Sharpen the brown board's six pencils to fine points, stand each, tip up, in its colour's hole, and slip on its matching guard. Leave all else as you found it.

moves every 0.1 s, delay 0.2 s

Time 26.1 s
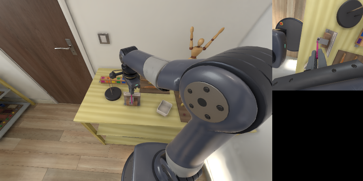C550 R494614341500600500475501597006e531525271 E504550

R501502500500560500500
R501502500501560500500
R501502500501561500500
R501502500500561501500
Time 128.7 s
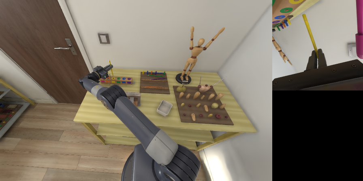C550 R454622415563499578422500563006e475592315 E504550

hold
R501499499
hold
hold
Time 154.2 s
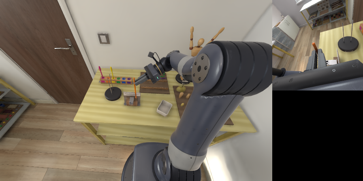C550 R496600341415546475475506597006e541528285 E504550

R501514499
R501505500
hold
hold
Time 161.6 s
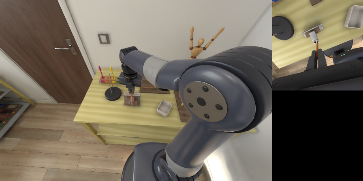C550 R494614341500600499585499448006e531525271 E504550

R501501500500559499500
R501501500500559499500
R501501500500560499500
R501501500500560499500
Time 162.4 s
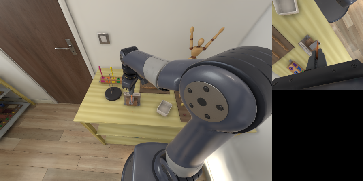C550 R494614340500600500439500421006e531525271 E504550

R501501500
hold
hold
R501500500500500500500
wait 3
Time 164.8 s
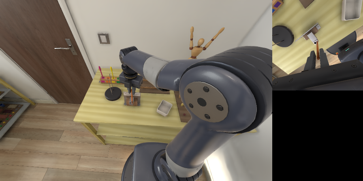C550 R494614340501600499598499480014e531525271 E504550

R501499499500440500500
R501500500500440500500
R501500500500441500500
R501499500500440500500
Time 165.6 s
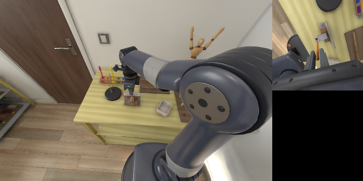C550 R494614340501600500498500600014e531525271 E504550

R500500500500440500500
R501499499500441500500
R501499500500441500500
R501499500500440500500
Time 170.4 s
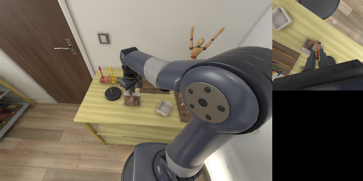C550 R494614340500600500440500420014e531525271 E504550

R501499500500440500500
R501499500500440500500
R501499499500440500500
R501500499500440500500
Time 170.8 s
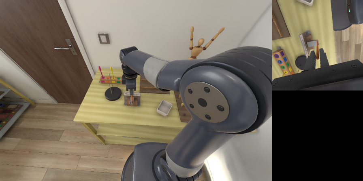C550 R494614340501600499535499406014e531525271 E504550

R501500500500440500500
R501500500500440500500
R501499500499440500500
R501499499499440500500
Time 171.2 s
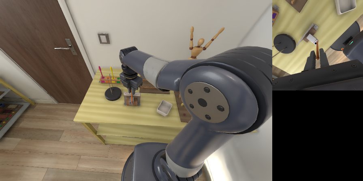C550 R494614340501600499591499458014e531525271 E504550

R501500500500441500500
R501500500500440500500
R500499500500441500500
R500499499500440500500
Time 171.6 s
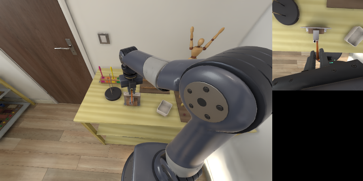C550 R495614340502600499589499546014e531525271 E504550

R501499499500440500500
R501499500500441500500
R501500500500440500500
R501500500500441500500
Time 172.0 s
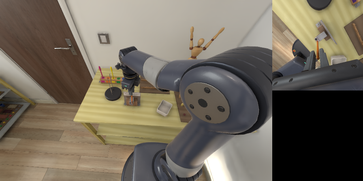C550 R494614340502600500509500600014e531525271 E504550

R501499500499440500500
R501499500499440500500
R501500499500440500500
R501500499500441501500
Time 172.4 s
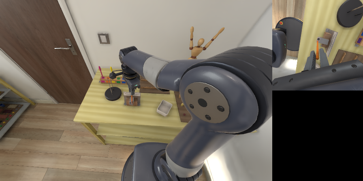C550 R494614341501600500435501576014e531525271 E504550

R501499500500441501500
R501499500500441500500
R500499499500450500486
R500500499500472500500
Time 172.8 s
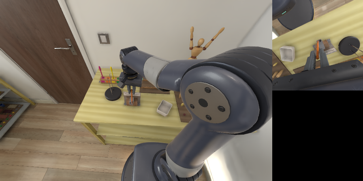C550 R495613340501600500400501497014e531525271 E504550

R501500500500491500500
hold
hold
hold
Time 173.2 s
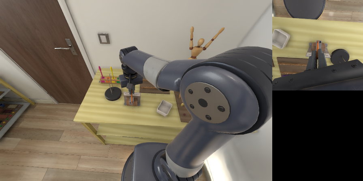C550 R494613340501600499404500472006e531525271 E504550

R501500500501510500500
R501501500501532500500
R501501500500551500500
R501501499500558499500
R501502499500560499500
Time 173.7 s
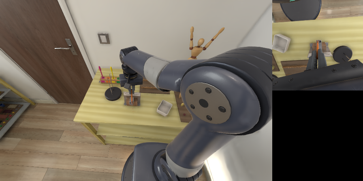C550 R494613340500600500400500504006e531525271 E504550

R501502499500561500500
R501502500500559500500
R501502500500560500500
R501502500500561500500
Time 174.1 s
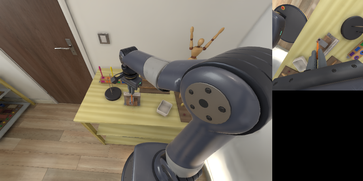C550 R494614340501600500441500580006e531525271 E504550

R501502499500561500500
R501502499500560499500
R501502500500559500500
R501502500500560500500
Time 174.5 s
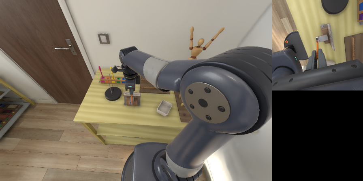C550 R494614340501600500526500596006e531525271 E504550

R501502500500560500500
R501502500500561500500
R502502500500560500500
R501502500500560500500
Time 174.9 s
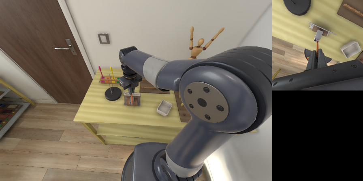C550 R494614340501600499596499529006e531525271 E504550

R501502499500560499500
R501502499500560499500
R502502500500560499500
R502502500500561500500
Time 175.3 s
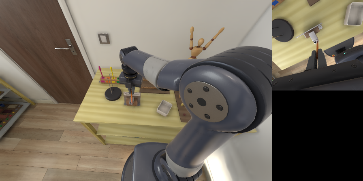C550 R494614340501600499588499453006e531525271 E504550

R501502499500559499500
R501502499500560499500
R501502499500560500500
R501502499500560500500
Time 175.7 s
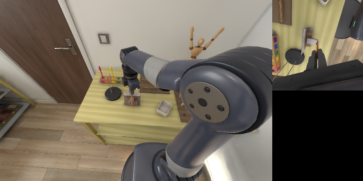C550 R494614340501600500517499402006e531525271 E504550

R501502500500559500500
R501502500500551500500
R501502500500528500500
hold
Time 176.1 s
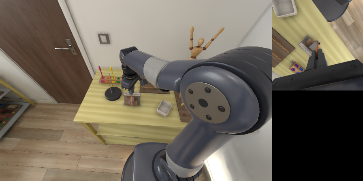C550 R494614340500600500430500429006e531525271 E504550

hold
R501500500500500500500
hold
hold
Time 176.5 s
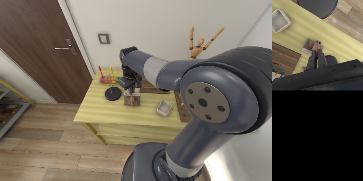C550 R494614340500600500424500435006e531525271 E504550

hold
hold
R501500500500500500510
R501500500500500500508
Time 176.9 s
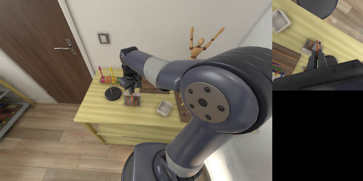C550 R494614340500600500424500435006e531525271 E504550

hold
hold
R500499499500489500500
R500499498500465500500
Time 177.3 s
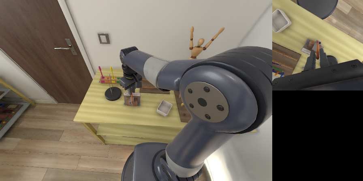C550 R494614341500600500424500435014e531525271 E504550

R501499498500447500500
R501500499500442500500
R501500500500441500500
R501500500500441500500
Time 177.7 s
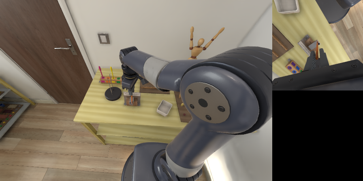C550 R494614340501600499482499402014e531525271 E504550

R501499499500440500500
R501499499500439500500
R501499500499440500500
R501500500499441500500
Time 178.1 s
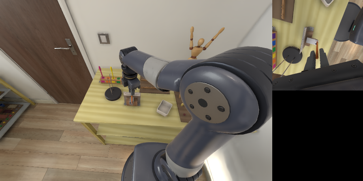C550 R494614340501600500566499425014e531525271 E504550

R501500500500441501500
R501499499500440501500
R501499499500441500500
R501500500500441500500
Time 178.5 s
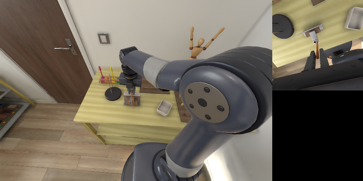C550 R494614340501600499599499516014e531525271 E504550

R501500500500440500500
R501499500500440500500
R500499500500441500500
R500500500500441500500
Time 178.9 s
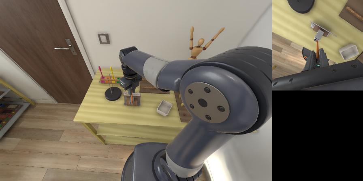C550 R494614340501600499558500581014e531525271 E504550

R501500499500441500500
R501499499500440500500
R501499500500439500500
R501499500500440500500
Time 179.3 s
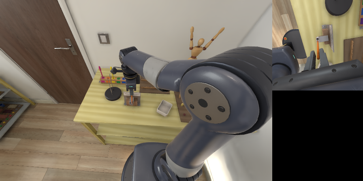C550 R494614340501600500462501593014e531525271 E504550

R501500500500440500500
R501500499500440500500
R501500499500440500500
R501499500500440500500
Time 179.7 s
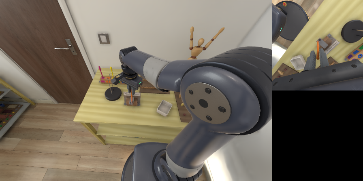C550 R494614340501600500404501528014e531525271 E504550

R501499500500451500486
R501499500500474500500
hold
hold
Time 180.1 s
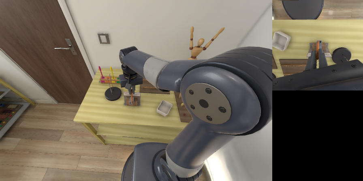C550 R494613340501600500404501473007e531525271 E504550

R501500499500512500500
R501501499500535500500
R501502500500553500500
R501501500500560500500
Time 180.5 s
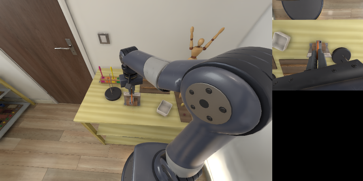C550 R494614340500600500400500506006e531525271 E504550

R501501500500560499500
R501501499500560499500
R501501499500559500500
R502501499500561500500
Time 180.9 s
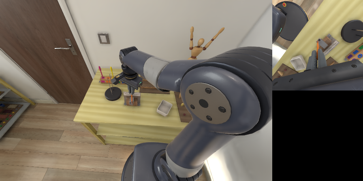C550 R494614340501600500433500575006e531525271 E504550

R502501500499560499500
R501501499499560499500
R501501499500560500500
R501501499500559500500
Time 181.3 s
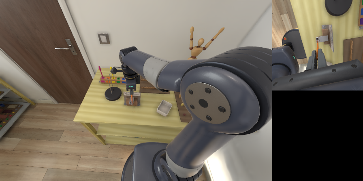C550 R494614340501600500518500598006e531525271 E504550

R501501500500560500500
R501501500500561500500
R501501500500560500500
R501501500500559500500
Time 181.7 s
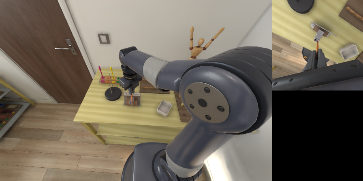C550 R494614340501600499588499547006e531525271 E504550

R501501499500560500500
R501501499500559499500
R501501500500560499500
R501501500500561499500
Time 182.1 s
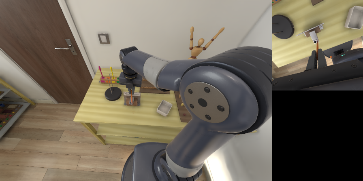C550 R494614340501600499592499461006e531525271 E504550

R502501500500560499500
R502501499500560500500
R502501499500559500500
R501501499500560499500
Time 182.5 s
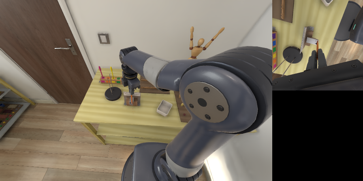C550 R494614340500600500526500404006e531525271 E504550

R501501499499560499500
R501501499499559500500
R501501499500549500500
R501501499500524500500
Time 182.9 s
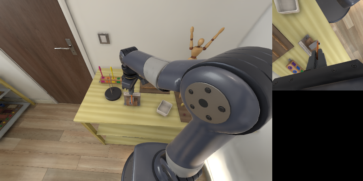C550 R494614340500600500440500420006e531525271 E504550

R501501499500507500500
hold
hold
R501501499499500500510
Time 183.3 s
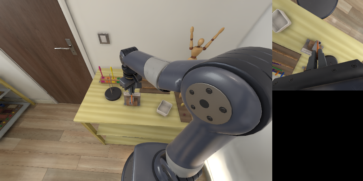C550 R494614340500600500424500435006e531525271 E504550

R501501499499500500508
hold
R501500500500499500500
R501500500500492500500
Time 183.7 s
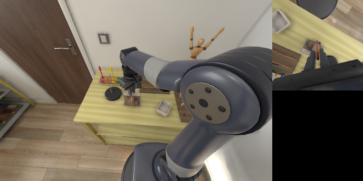C550 R494614340500600499424500435014e531525271 E504550

R500499500500470500500
R500498499500449500500
R501498499500441500500
R501498500500440500500
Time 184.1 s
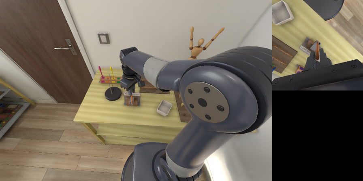C550 R494614340501600499456500410014e531525271 E504550

R501499500500441500500
R501500500500439500500
R501500499500440500500
R501499499500440500500
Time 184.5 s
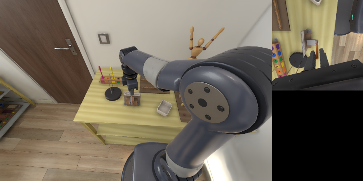C550 R494614340501600499553499415014e531525271 E504550

R501499500499440500500
R501500500499440500500
R501500500500440501500
R501499499500441501500
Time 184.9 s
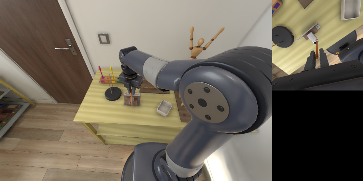C550 R494614340502600499598498478014e531525271 E504550

R501499500500440500500
R500499500500441500500
R500500500500441500500
R501500499500441500500
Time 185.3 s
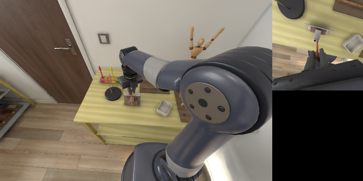C550 R494614340501600499578499563014e531525271 E504550

R501500499500439500500
R501499500500441500500
R501499500500440500500
R501499500500440500500
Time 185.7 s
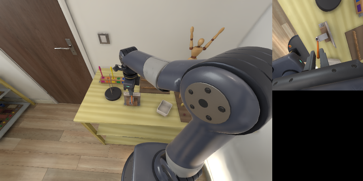C550 R494614340501600500499500600014e531525271 E504550

R501499500500440500500
R501500500500440500500
R501500499500440500500
R501499499500441500500
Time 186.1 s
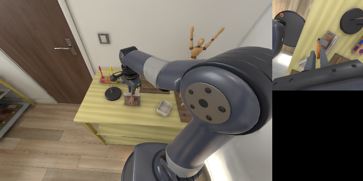C550 R494614340501600500421501561014e531525271 E504550

R500499500500440500500
R500500500500448500486
R501500499500471500500
R501499499500491501500
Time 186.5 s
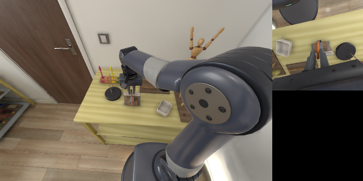C550 R494614340501600500403501476007e531525271 E504550

hold
R501500500500508500500
R501501500500530500500
R501501500500550500500
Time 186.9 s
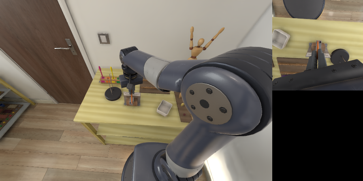C550 R494614340500600500403500477006e531525271 E504550

R501501500500559500500
R501501500500560499500
R501501499500560499500
R501501499500559499500
